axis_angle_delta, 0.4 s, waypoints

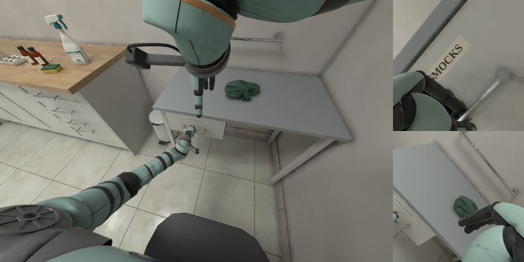R 399 72 525, 0 0 -100, 100 0 0, 81, tips 13 -10 103, 18 89 104, 3 90 105. L 642 188 64, 64 0 -77, -77 0 -64, 0, tips 13 -31 105, 18 -45 106, 4 -43 106. Base. Head 14 43. Camera 156 21 719, 59 18 -79, 24 -97 -4

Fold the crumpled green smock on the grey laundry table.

right position: 0.1 0.0 0.0; rotation: 0.14 0.99 0.01 0.1
left position: -0.8 -0.1 0.0; rotation: -0.17 0.31 -0.94 0.5; gripper: 0.0; thumb: 0.3 -2.9 -1.5; index: -0.1 1.7 -0.9; middle: 0.1 0.8 -0.6
base: 0.0 0.0 0.0
